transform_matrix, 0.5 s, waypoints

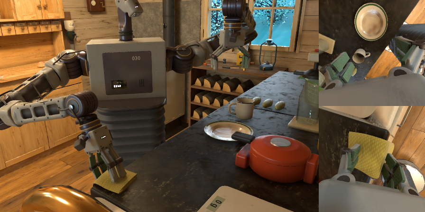R 583 -72 909, 28 29 -91, -64 -65 -41, 69. L 289 398 1153, 0 0 -100, 0 -100 0, 112. Camera 1309 7 1383, -94 10 -34, 12 99 -3
right matrix: 0.714 -0.639 0.284 0.583 -0.700 -0.651 0.295 -0.072 -0.004 -0.410 -0.912 0.909; gripper: 0.069
left matrix: 1.000 0.000 -0.003 0.289 0.000 -1.000 -0.003 0.398 -0.003 0.003 -1.000 1.153; gripper: 0.112

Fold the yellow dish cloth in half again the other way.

right matrix: 0.714 -0.543 0.442 0.570 -0.700 -0.549 0.457 -0.087 -0.005 -0.635 -0.772 0.912; gripper: 0.047
left matrix: 1.000 0.000 -0.001 0.288 0.000 -1.000 -0.001 0.397 -0.001 0.001 -1.000 1.153
